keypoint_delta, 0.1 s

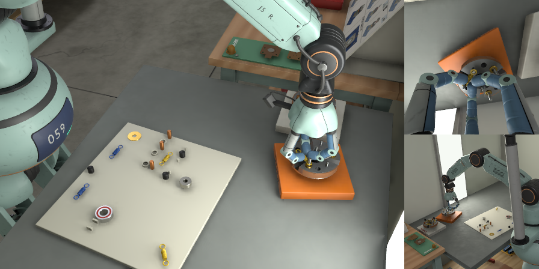R 214 650 654, 4 100 1, 87 -4 50, 6, tips 0 -16 133, 7 4 133, -6 5 133. Base. Camera 717, 0 67 74, 100 0 0

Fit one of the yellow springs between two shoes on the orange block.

R500504500505499503496500497t500504498i496497497m505496496 B500500500
